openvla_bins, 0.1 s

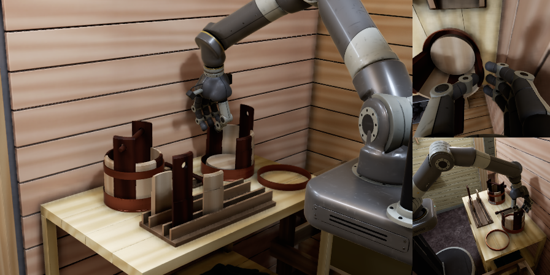R 27 -44 1716, 3 83 56, -61 -42 67, 14, tips 0 -17 174, 30 16 177, 0 20 178, -30 16 177. Base. Camera 630, 2 -95 -31

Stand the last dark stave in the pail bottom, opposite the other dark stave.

128 124 115 126 127 130 49 128 128 128 128 128 128 128 128 128 128 128 128 128 128 128
